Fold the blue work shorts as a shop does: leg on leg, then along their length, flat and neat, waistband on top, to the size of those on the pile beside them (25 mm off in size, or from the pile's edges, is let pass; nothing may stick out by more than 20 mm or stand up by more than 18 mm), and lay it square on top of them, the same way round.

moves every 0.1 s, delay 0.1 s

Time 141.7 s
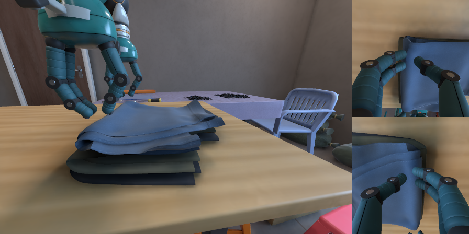C517 R467511303501600500401501488009t500486646i512510647m488514647e541446297 L462511353501600500599499511010t500513645i512487647m488486647e403444305 E509517

R496505500500500501500t500505500i500495500m500494500 L496505501t500495500i500505500m500506500
R498504500t500505500m500494500 L497505501t500495500i500505500m500506500
R499505500t500505500m500494500 L499505500t500495500i500505500m500506500
R500506500t500504498i500496498m500496498 L500506500t500497499i500502499m500503499
R500508500t500512494i500490495m500491495 L500507500t500490495i500509496m500509496
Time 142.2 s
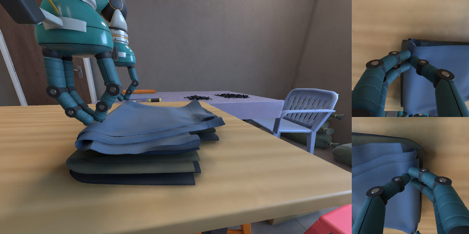C517 R466514303500600500401500488000t500493646i512505647m488506647e540448297 L460514353500600500599500511000t500506645i512493647m488494647e403445305 E509517

R500509500t500520489i500481491m500485492 L500509500t500482490i500515493m500515493
R500510499t500523486i500479489m500483491 L500510500t500477486i500519491m500519490
R500510499 L500511500
R500510500i500482490 L500510500t500481488i500515492
R500509500t500519488 L500508500i500515492
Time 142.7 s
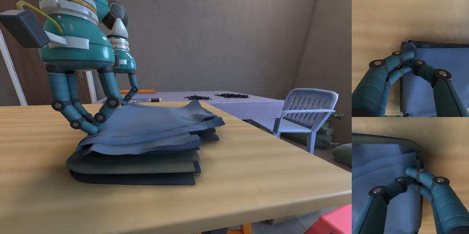C517 R466519302500600500401500488000t500498643i512500645m488501644e540451298 L460519353500600500599500511000t500500642i512499645m488499645e403447306 E509517

R500507500 L500507500
R500504500 L500505500
hold
hold
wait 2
R500496500 L499495500
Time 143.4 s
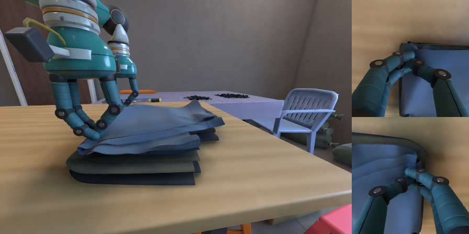C517 R466521303500600500401500488000t500498643i512499645m488501644e539452298 L460521353500600500599500511000t500500642i512499645m488499644e403448306 E509517

R500490500 L499490500
R499488503e500492499 L500488497
R499489508e499493499 L502488493
R499491512e498497500 L502491489
R498493515e497499500 L503494487
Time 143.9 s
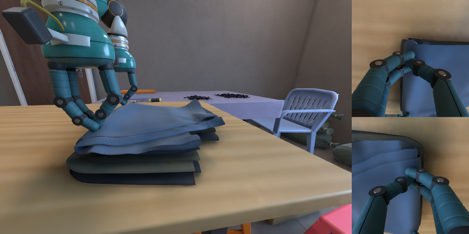C517 R466516305500600500401500488000t500498643i512500645m488501644e539449297 L461516351500600500599500511000t500500642i512499645m488499645e401446304 E509517

R497497517e496501500 L503497485
R498500518e495502500 L503499484
R498503516t500516490i500488492m500488494e496503499 L502502485t500484490i500513493m500514493
R498505514 L502505487t500488493i500509495m500510495
R499508509t500514492i500489494m500490495 L501509492t500495497i500504498m500505498
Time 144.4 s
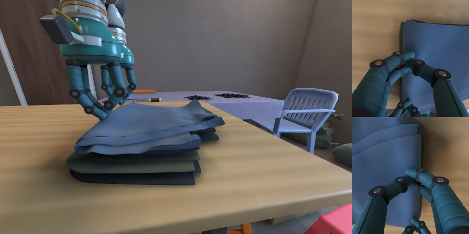C517 R465515314500600500401500488000t500498643i512500645m488501644e537451297 L462515343500600500599500511000t500500643i512499645m488499645e399445302 E509517

R500511505t500510494i500492496m500493497 L501511496t500501500i500499500m500501500
R500512502i500489495m500493496 L501512498t500492495i500507497m500507496
R500512500t500519488i500482490m500485492 L500513499t500483489i500514493m500514492
R500508500m500485492 L499509499t500481488i500516492m500516491
L500506499500500501500t500481489
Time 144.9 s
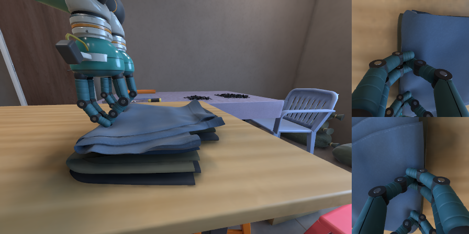C517 R465521316500600500401500488000t500498643i512500645m488501644e536454297 L462521341500600500599500511000t500500642i512499644m488499644e398447303 E509517

Ri500483491
L500502500
hold
hold
R500493500 L500493500
R500484500 L500485500
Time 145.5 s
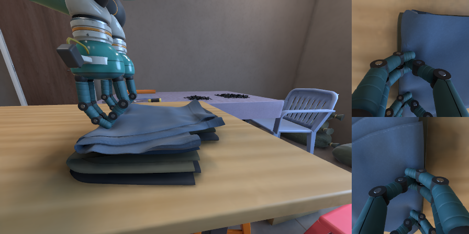C517 R464521316500600500401500488000t500499643i512499645m488501644e536454297 L462521341500600500599500511000t500499642i512500644m488499645e399446303 E509517

R500480500 L500481500e500491497
R501481501 L501481501i500514492e501489497
R507487501 L506486503
R514493501 L512492505
R520495502e519493503 L519496507
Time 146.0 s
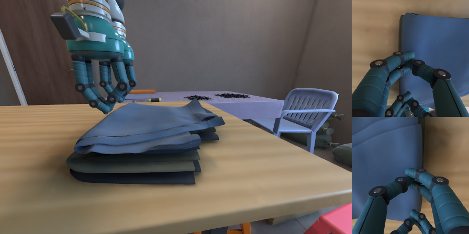C517 R467512316500600500401500488000t500499643i512499645m488501644e540449298 L464512342500600500599500511000t500499642i512499645m488499645e401442303 E509517

R524494503t500510495i500493496m500493497e524492503 L523494508t500488493i500510495m500511495
R527493503t500504498i500497498m500498499e527494503 L526493509
R530493503t500499500i500501500m500502501e530494502 L528493511t500488493
R533494503t500497500i500503500m500504501 L530494512t500493497i500506498m500507497
R535493504i500502500m500503501 L533493513500500499500t500498499i500502499m500503499
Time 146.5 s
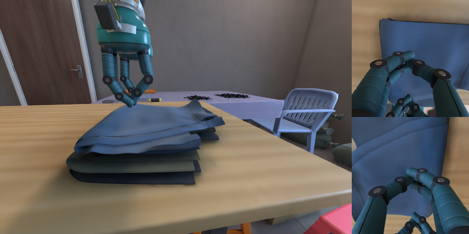C517 R481508318500600501401500488000t500497644i512502646m488503645e555445299 L478508347499600500599501511000t500500643i512499645m488499645e415442310 E509517

R537495504 L534495513t500503501i500498501m500499501
R538496503 L535496513t500505501i500497501m500497501
R537497503e534496495 L535497512
R535498504m500501500e530496494 L533498512m500498500
R534499504 L531499512t500502500m500499500
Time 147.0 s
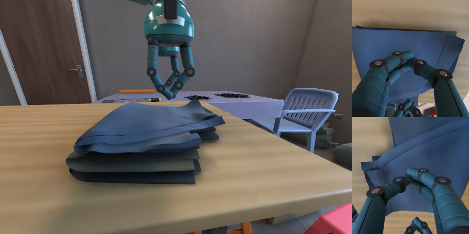C517 R501506320500600501401500488000t500496643i512503646m488504646e574444297 L497506353500600500599500511000t500503643i512497646m488497646e434443315 E509517

R532500503 L529500511500500500500
R528499503t500499500 L527499510i500498500
R525500502 L524501509
R520500502m500500501 L519501507
R515500502 L514500505
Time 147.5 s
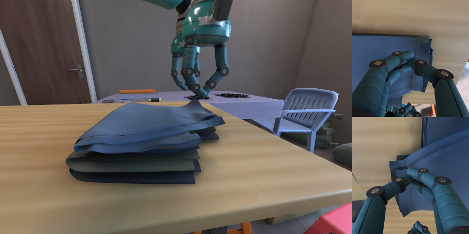C517 R518505321500600501401500488000t500496643i512503646m488505646e587445293 L512506359500600500599500511000t500503643i512497645m488497646e451446316 E509517

R509500501m500499500 L508500503m500498500
Li500497501
Rt500499500i500502500 Lt500503500
Lm500498501
R500501500 L500501501
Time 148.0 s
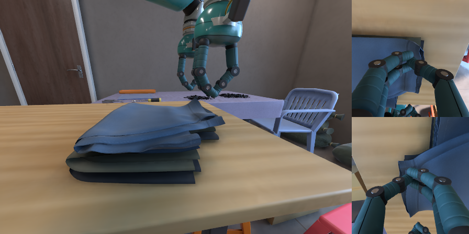C517 R521505321500600500401500488000t500495643i512503645m488504646e589445292 L515506360500600500599500511000t500503642i512497645m488497645e454447316 E509517

R500506500 L500505501
R500511500i500501501m500499500 L501510501t500502501m500498501
R500512500e499502501 L501512501
R500511500 L501512501
R500511500i500499500 L501512501t500496499i500504499m500503499
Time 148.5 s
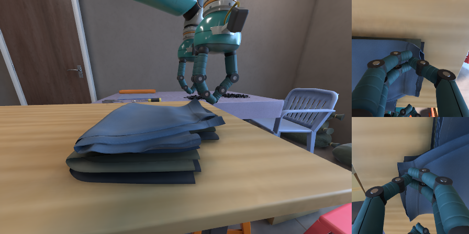C517 R521510321500600500401501488000t500494643i512505646m488504646e589447293 L515510361500600500599500511000t500505643i512495646m488495646e454449316 E509517

R500512499 L501512501t500487494i500511495m500510495
R500509500 L501509501t500480488i500518491m500517491
R501506500t500501501 L501506501t500486492i500512494m500512494
R501505500i500499500 L502505501t500494496i500506497m500506497
R501506500 L502506500t500501500i500501500m500501500
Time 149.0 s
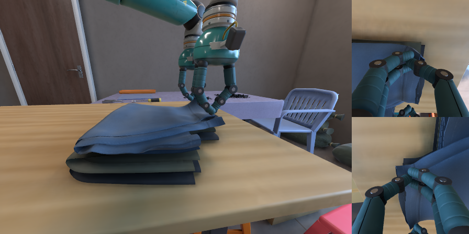C517 R521515321500600500401500488000t500494644i512504646m488504646e590449293 L516515361500600500599500511000t500501641i512498645m488498645e455452317 E509517

R501507501t500501500 L502508500t500505502i500498501m500497501
R501508501i500498499 L503508500t500494498i500505498m500505498
R501508500t500509496i500489496m500493497 L503508500t500484492i500513493m500513493
R502508500t500518490i500482492m500486493 L502508500t500480488i500517490m500517490
R502507500t500522486i500479489m500483490 L502508501i500516491m500517491
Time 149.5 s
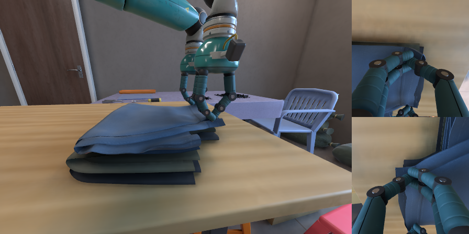C517 R522519321500600500401500488000t500496644i512502646m488503646e590452293 L517519361500600500599500511000t500501641i512498645m488497645e456454317 E509517

R501507500t500520488 L502507501t500483490
R501506500t500519488i500482490 L502505500
R501504500m500486492 L502504500
R501503500 L501503500t500483490m500516491
hold
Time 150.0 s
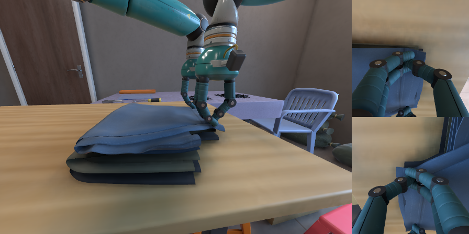C517 R522522322500600501401500488000t500499642i512500646m488501645e590453294 L518522361500600500599500511000t500499641i512499645m488498645e458456317 E509517

Lt500483490i500516492m500517491
R501501500499500500500
hold
hold
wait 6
R500495500t500514491i500488492m500490494 L501495500t500488492i500511493m500513493
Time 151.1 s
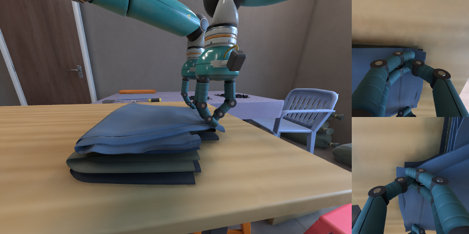C517 R522522321500600500401500488000t500499642i512500646m488501645e591453294 L518522361500600500599500511000t500498642i512499645m488498645e458456317 E509517

R500489500t500494500i500507499m500508500 L501489500t500508501i500492500m500494500
R500485501t500472503i500530501m500526502 L500485500t500530504i500474502m500478502
R500484501t500466503i500535501m500531502 L500485500t500536504i500469502m500471501
R500485500t500471503 L500485500
R500486500t500482500i500518500m500519500e499490498 L499485500t500519500i500481500m500480500
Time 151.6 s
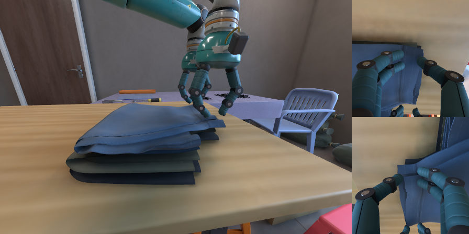C517 R522515322500600500401500488043t500469645i512530647m488528647e591450293 L518515361500600500599500511040t500530646i512472647m488474647e458452316 E509517

R496489497m500510500e497490499 L496488499m500488500
R491491495t500496500 L491492497t500505500
R488492493 L487492496
R485490492 L485490496
R483489490 L482488495e479488499
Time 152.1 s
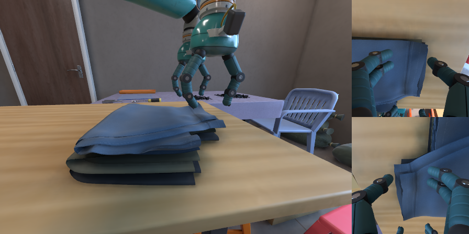C517 R517509319500600500401500488060t500461645i512538647m488538647e587446293 L513509360500600500599500511060t500539646i512462647m488462647e451448316 E509517

R481487489 L480487494e477487498
R479486488 L478486494e476489498
R478485487 L477485494e476489497
R478485488 L477485494
R479486487 L478486493
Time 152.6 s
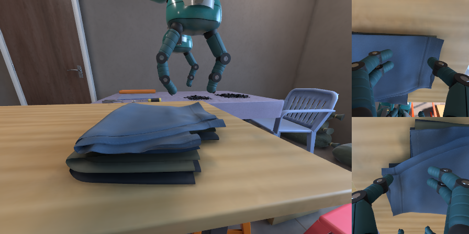C517 R506501312500600500401500488060t500461645i512538647m488538647e578441295 L501501357500600500599500511060t500539646i512462647m488462647e438441315 E509517

R479486488 L479485494
R480487489 L479486494
R482488490 L481488495
R485490491e487491499 L484490496
R488491492e488490498 L487491496
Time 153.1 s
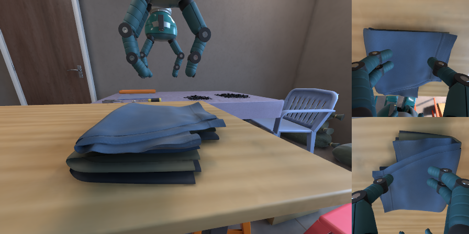C517 R495494306500600500401500488060t500461645i512538647m488538647e569436295 L490494354500600500599500511060t500539646i512462647m488462647e427438312 E509517

R490493494 L490493497
R494497497 L494496498
hold
R501500500
hold
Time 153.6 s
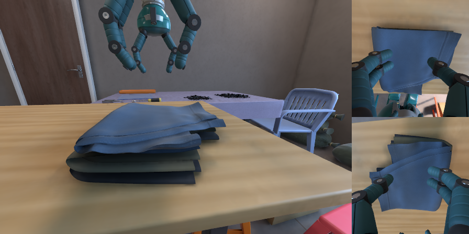C517 R493492304500600500401500488060t500461645i512538647m488538647e566435295 L487492353500600500599500511060t500539646i512462647m488462647e424436311 E509517

R500500500t500504500i500496500m500496500 L500501500t500496500i500504500m500504500
R497503499501500500500t500505500i500495500m500495500 L497503501t500495500i500505500m500505500
R495506498t500505500m500495500 L494506501t500495500i500505500m500505500
R493507498t500505500i500495500m500495500 L492508501t500495500i500505500m500505500
R491509498501500500500t500505500i500495500m500495500 L491509501t500495500i500505500m500505500
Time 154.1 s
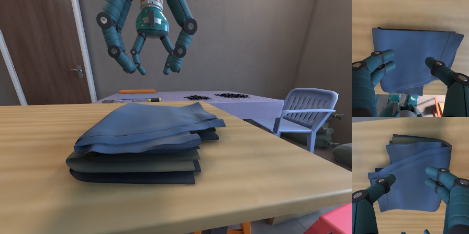C517 R491494304500600501401500488050t500466646i512533647m488533647e565435295 L485494353500600500599500511050t500534646i512467647m488467647e422438311 E509517

R490511497t500505500i500495500m500495500 L489510502t500495500i500505500m500505500
R489512496502500500500t500505500i500495500m500495500 L488511502t500495500i500505500m500505500
R488512496t500505500i500495500m500494500 L487512502t500495500i500505500m500505500
R487513495502500501500t500505500i500495500m500494500 L486513502t500494500i500505500m500505500
R487514495t500505500i500495500m500494500 L485514502t500495500i500505500m500505500
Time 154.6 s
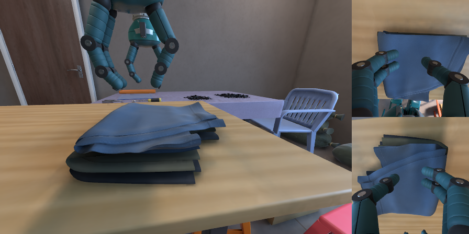C517 R484501302500600504401500488035t500474646i512526647m488525647e559438297 L478500354500600500599500511035t500526646i512474647m488474647e416441310 E509517

R487514495502500500500t500505500i500495500m500494500 L486514502t500495500i500505500m500505500
R487514495t500505500i500495500m500494500 L486514502t500495500i500505500m500505500
R487514496502500501500t500505500i500495500m500494500 L486514501t500495500i500505500m500505500
R488514496t500505500i500495500m500494500 L486513502t500495500i500505500m500505500e490502496
R489512496501500500500t500505500i500495500m500494500 L487513502t500495500i500505500m500505500
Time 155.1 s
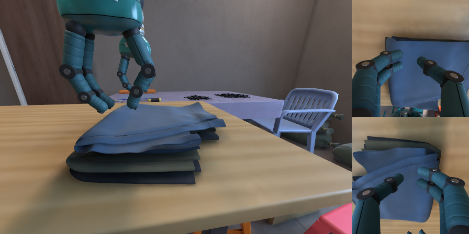C517 R477509299499600507401500488020t500481646i512519647m488517647e551441297 L470508355500600500599500511021t500519646i512481647m488481647e411443309 E509517

R490510497501500500500t500505500i500495500m500494500 L489510502t500495500i500505500m500505500
R490510497t500505500i500495500m500494500e491500499 L490510501t500495500i500505500m500505500
R492508497501500501500t500505500i500495500m500494500e492500499 L492508501t500495500i500505500m500506500
R494506498t500505500i500495500m500494500 L494506501t500495500i500505500m500506500
R497505499501500500500t500505500i500495500m500494500 L497505500t500495500i500505500m500506500
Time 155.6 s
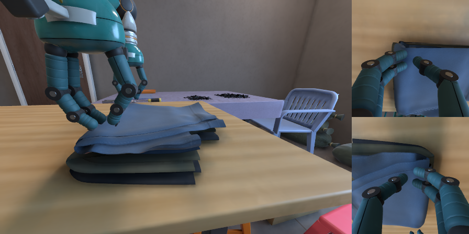C517 R472514298499600508401500489005t500488646i512512647m488509647e546443297 L465513356500600500599500511006t500512646i512488647m488489647e408445308 E509517

R499505500t500505500i500495500 L499505500t500495500i500506500m500506500
R500506500t500505500i500495500 L500506500t500495500i500506500m500506500
R501507500i500495500 L500507500t500498500i500503500m500502500
R501508499t500506497i500495498m500495497 L500508500t500493497i500505498m500506498
R500509499t500513493i500490495m500489494 L500509500t500485492i500512494m500512494
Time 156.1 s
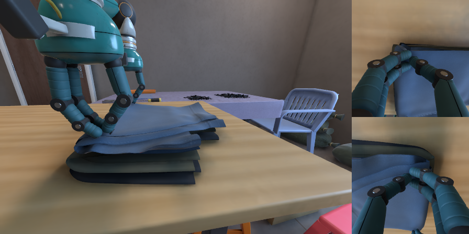C517 R472517298499600509401500489000t500494646i512506647m488505647e546444298 L465516356500600500599500511000t500506646i512494647m488494647e407447308 E509517

R500509500t500522487i500483491m500480490 L500509500t500477486i500518490m500519490
R500508501t500522487i500483491m500479490 L500508500t500478486i500518491m500519490
R500506500 L500506500m500517491
R500505500 L500505500t500481488i500515492
hold
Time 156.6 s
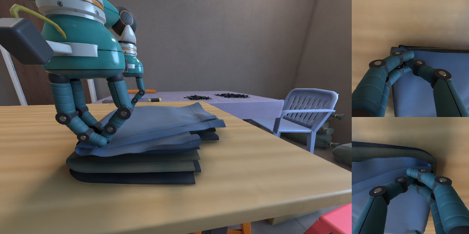C517 R472521298499600509401500489000t500499643i512502645m488500646e545447298 L465521356500600500599500511000t500500643i512498645m488499645e407449309 E509517

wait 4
R499501500 L499500500
R498501499 L498500499i500515492
R497500499 L498501499
R497500499 L497501499
R497501498 L497500499
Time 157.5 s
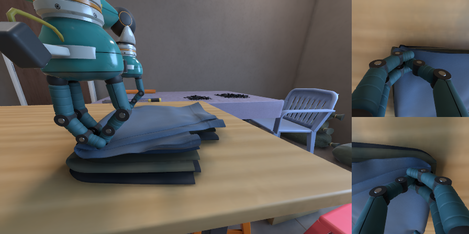C517 R471521297499600509401500489000t500499643i512502645m488499645e544447298 L464521356500600500599500511000t500500643i512498645m488499645e407449308 E509517

R497501498 L497500499
R497501499 L497501499
R497500499 L497501499
R497500499 L497500499
R497501499 L497500499
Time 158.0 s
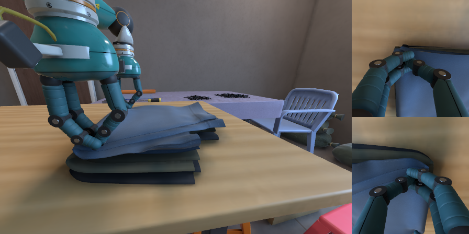C517 R470521297499600509401500489000t500499643i512502645m488498645e543447298 L463521355500600500599500511000t500500643i512498645m488500645e405449308 E509517

R498501499
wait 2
R499501500 L500501500
R499502500 L500502500
R498502500 L498502499
L497501499
